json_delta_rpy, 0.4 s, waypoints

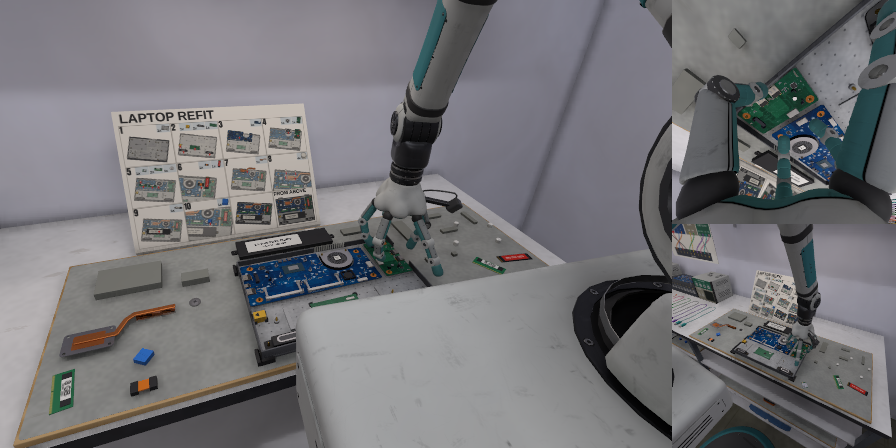R 568 -68 66, 1 3 -100, -3 100 3, 70, tips 0 -43 147, 113 -37 129, 25 35 147, -26 35 146, -108 -35 133. Base. Camera -2 248 501, 81 -27 -52, -29 -96 5

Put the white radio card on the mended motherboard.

{"arm": {"position": {"x": -24.5, "y": -17.9, "z": 11.9}, "rotation": {"roll": -0.7, "pitch": 0.3, "yaw": -29.0}, "grip": 0.25, "thumb": {"thumb_x": 0.0, "thumb_y": 17.3, "thumb_z": 0.0}, "index": {"index_x": 0.3, "index_y": 0.0, "index_z": -0.3}, "middle": {"middle_x": -10.0, "middle_y": -14.2, "middle_z": 0.1}, "ring": {"ring_x": 9.9, "ring_y": -12.7, "ring_z": 0.1}, "little": {"little_x": -4.1, "little_y": -1.3, "little_z": -4.1}}, "base": {"forward": 0.0, "left": -0.2, "turn_left": 0.0}}
